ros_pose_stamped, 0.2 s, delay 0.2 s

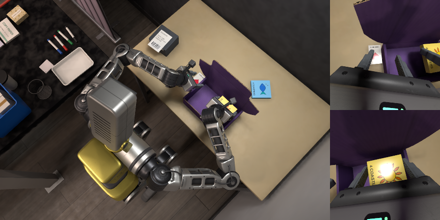R 495 -216 106, 62 -4 -79, -6 -100 0, 94. L 501 -31 117, 59 -25 -76, -36 -93 2, 61. Base. Camera 95 -302 1264, 16 23 -96, 69 -72 -6
right_pose: {position: {x: 0.4953, y: -0.2163, z: 0.1057}, orientation: {x: 0.945, y: -0.026, z: 0.326, w: 0.011}}
right_gripper: {position: 0.0943}
left_pose: {position: {x: 0.5006, y: -0.0310, z: 0.1165}, orientation: {x: 0.924, y: -0.169, z: 0.335, w: 0.074}}
left_gripper: {position: 0.0608}
base: {forward: 0.0000, left: 0.0000, turn_left: 0.000}

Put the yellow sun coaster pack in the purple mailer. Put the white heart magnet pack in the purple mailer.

right_pose: {position: {x: 0.5057, y: -0.2093, z: 0.0472}, orientation: {x: 0.945, y: -0.026, z: 0.326, w: 0.009}}
right_gripper: {position: 0.0860}
left_pose: {position: {x: 0.5077, y: -0.0004, z: 0.1137}, orientation: {x: 0.881, y: -0.303, z: 0.335, w: 0.139}}
left_gripper: {position: 0.0708}
